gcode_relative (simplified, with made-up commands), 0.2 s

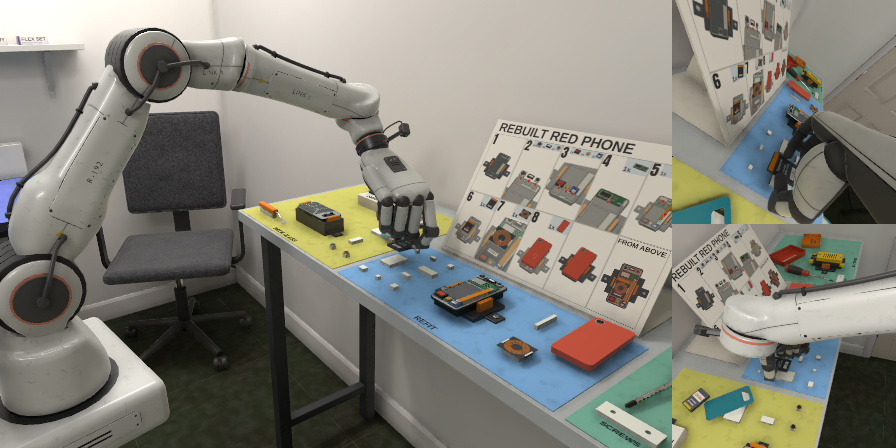R 659 -198 35, -1 0 -100, -19 -98 0, 16, tips 25 40 155, 25 93 156, 9 62 92, -14 59 82, -31 58 74. Camera -74 -772 433, 64 68 -35, 72 -69 -2

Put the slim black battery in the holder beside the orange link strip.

G91 G1 X-13.6 Y-36.9 Z8.0 A0.0 B0.2 C0.5 S1.2
